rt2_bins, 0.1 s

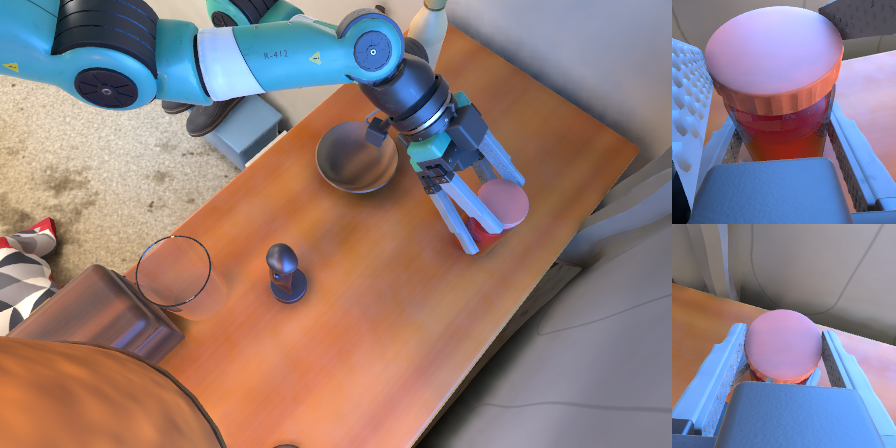R 516 228 122, 78 18 -59, 23 -97 0, 59. L 525 228 46, 86 -14 -50, -15 -99 0, 60. Base. Camera 522 -81 600, -25 29 -92, 73 68 1

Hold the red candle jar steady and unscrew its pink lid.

0 128 128 128 128 128 155 97 128 128 128 128 128 128 93 128 128 128
